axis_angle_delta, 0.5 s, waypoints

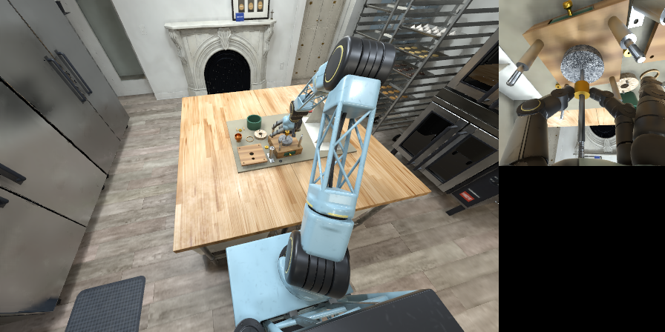R 835 -266 1070, 42 -10 -90, 25 97 1, 23, tips 0 -24 175, 30 109 170, 0 22 177, -30 95 176. Base. Camera 15 186 1794, 62 -14 -77, -22 -98 0

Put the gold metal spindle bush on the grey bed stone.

position: 0.0 0.0 -4.2; rotation: -0.67 -0.67 0.32 0.2; gripper: 0.8; thumb: 0.0 0.7 -0.2; index: 0.0 0.0 0.0; middle: 0.0 -1.3 -0.4; ring: 0.0 0.0 0.0
base: 0.1 0.0 0.0
